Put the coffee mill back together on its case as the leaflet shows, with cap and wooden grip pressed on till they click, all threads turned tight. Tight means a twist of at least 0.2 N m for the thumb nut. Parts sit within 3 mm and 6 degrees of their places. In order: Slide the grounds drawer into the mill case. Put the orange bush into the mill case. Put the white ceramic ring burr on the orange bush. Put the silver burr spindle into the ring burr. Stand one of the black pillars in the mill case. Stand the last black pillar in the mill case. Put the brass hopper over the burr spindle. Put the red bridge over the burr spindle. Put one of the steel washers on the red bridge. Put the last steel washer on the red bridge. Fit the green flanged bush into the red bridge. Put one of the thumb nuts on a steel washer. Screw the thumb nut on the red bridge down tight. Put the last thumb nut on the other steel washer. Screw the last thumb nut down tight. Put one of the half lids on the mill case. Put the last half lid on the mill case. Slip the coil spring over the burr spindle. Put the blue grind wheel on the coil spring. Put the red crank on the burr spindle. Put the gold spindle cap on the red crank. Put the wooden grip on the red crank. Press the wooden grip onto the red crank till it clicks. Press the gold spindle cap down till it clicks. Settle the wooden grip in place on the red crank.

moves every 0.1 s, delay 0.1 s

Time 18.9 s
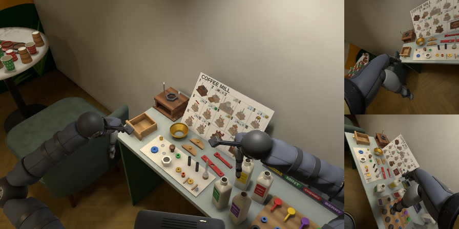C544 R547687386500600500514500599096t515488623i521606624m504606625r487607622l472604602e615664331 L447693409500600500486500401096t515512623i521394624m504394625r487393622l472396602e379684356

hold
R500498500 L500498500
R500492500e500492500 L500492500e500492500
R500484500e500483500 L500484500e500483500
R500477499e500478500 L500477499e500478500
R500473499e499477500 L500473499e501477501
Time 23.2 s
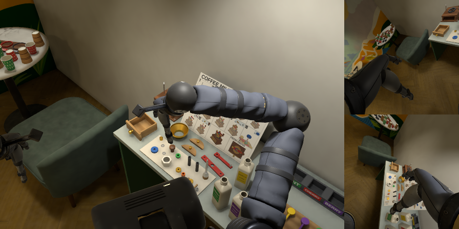C544 R486662398500600500463500593096t515488623i521606624m504606625r487607622l472604602e573638384 L388667367500600500537500407096t515512623i523394624m506394625r490460566l479461560e357658287

R502500501 L501500501 B500500528
R502500501 B500500514
R503500501 L502500502 B503500504
B510500500
L501500502 B519500499
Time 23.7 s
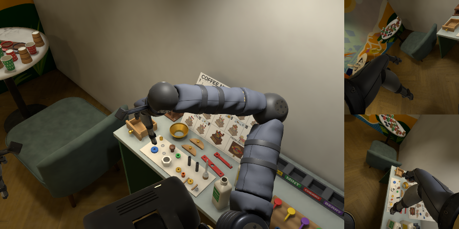C544 R476661397500600500455500589096t515488623i521606624m504606625r487607622l472604602e563638391 L381667357500600500546500411096t515512623i523394624m506394625r490460566l479461560e356658275

B529500500
B538500500
B547500501
B554500501
B559500501
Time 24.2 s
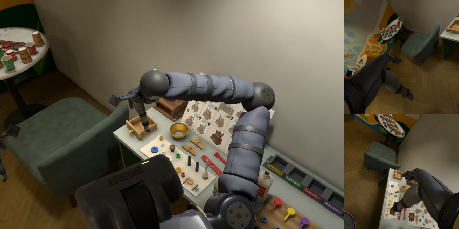C544 R469661412500600500455500589096t515488623i521606624m504606625r487607622l472604602e556639406 L373667372500600500546500411096t515512623i523394624m506394625r490460566l479461560e349658290

B564500501
B567500501
B570500502
B570500502
B569500502
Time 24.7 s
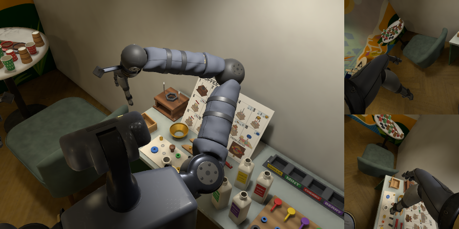C544 R452662443500600500454500589096t515488623i521606624m504606625r487607622l472604602e539639437 L357667403500600500546500411096t515512623i523394624m506394625r490460566l479461560e333658320

B566500501
B563500501
B558500501
B552500501
B544500501
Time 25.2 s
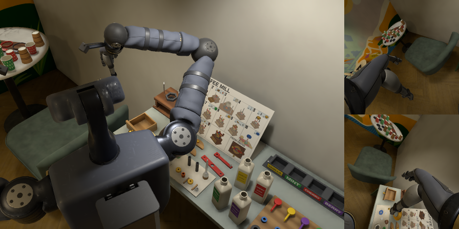C544 R435662474500600500454500589096t515488623i521606624m504606625r487607622l472604602e523638468 L340667434500600500546500411096t515512623i523394624m506394625r490460566l479461560e317658350

B536500501
B527500500
B517500500
B507500500
B501500496
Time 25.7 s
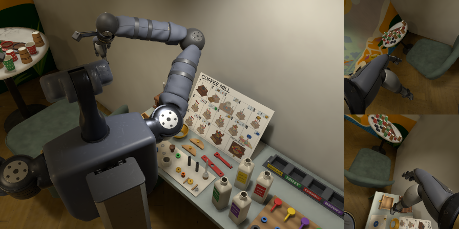C544 R427662490500600500454500589096t515488623i521606624m504606625r487607622l472604602e514638484 L332667449500600499546499411096t515512623i523394624m506394625r490460566l479461560e309658366

B499500489
B500500480
L501500502 B500500472
B500500464
L501500502 B500500457
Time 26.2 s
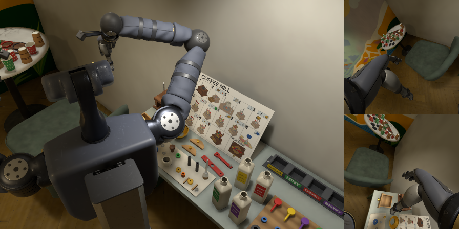C544 R433661490500600500458500591096t515488623i521606624m504606625r487607622l472604602e520638481 L336667454500600500542500409096t515512623i523394624m506394625r490460566l479461560e309658373

R502499499 B500500450
L502499499 B500500443
B500500437
L501500501 B500500432
R501501501 B500500428
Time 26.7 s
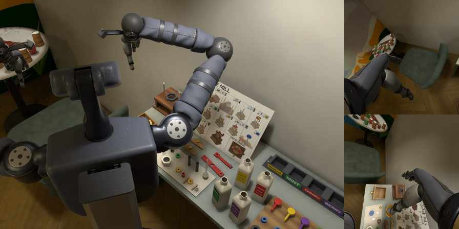C544 R456661490500600500476500597096t515488623i521606624m504606625r487607622l472604602e539639464 L354667475500600500524500403096t515512623i523394624m506394625r490460566l479461560e311658400

B500500424
R501500499 B500500420
B500500418
B500500416
B500500416
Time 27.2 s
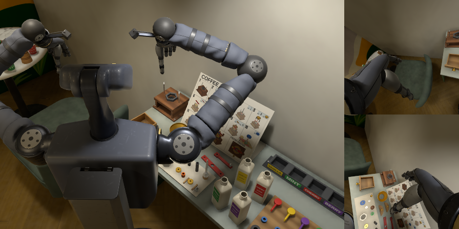C544 R490662483500600500505500600096t515488623i521606624m504606625r487607622l472604602e562639435 L388667497500600500495500400096t515512623i523394624m506394625r490460566l479461560e325658438

B500500415
B500500417
B500500418
B500500421
B500500425
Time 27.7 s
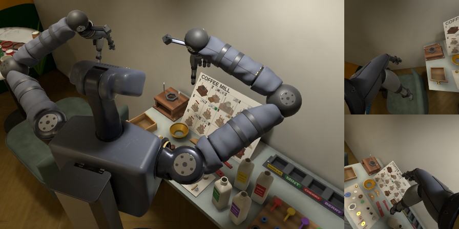C544 R522662465500600500535500594096t515488623i521606624m504606625r487607622l472604602e576639396 L429667510500600500465500406096t515512623i523394624m506394625r490460566l479461560e351658472

B500500430
B500500434
B500500439
B500500446
B500500453
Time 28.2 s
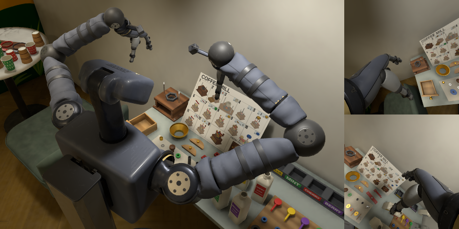C544 R544662443500600500558500581096t515488623i521606624m504606625r487607622l472604602e578639363 L465667510500600500442500419096t515512623i523394624m506394625r490460566l479461560e380658494

B500500460
B500500468
R498500501 L498500500 B500500476
B500500484
L498500501 B500500492
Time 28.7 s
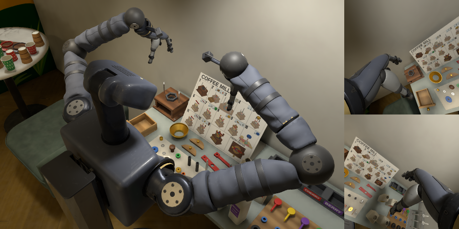C544 R552662429500600500569500572096t515488623i521606624m504606625r487607622l472604602e575639345 L484667506500600500431500428096t515512623i523394624m506394625r490460566l479461560e398658502

R499499501
hold
hold
hold
hold
